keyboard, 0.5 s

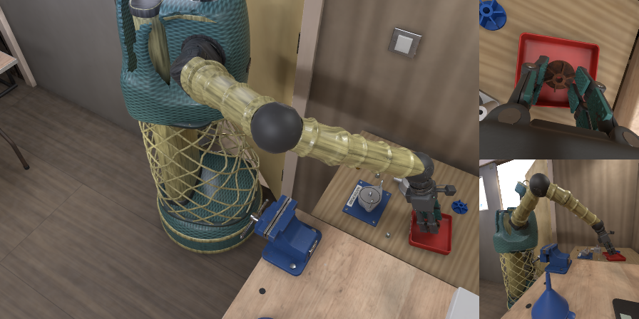R 585 1145 705, 40 89 -21, -47 0 -88, 43. Base. Camera 1199, 0 77 64, 100 0 0

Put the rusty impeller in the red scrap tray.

> f13 x10
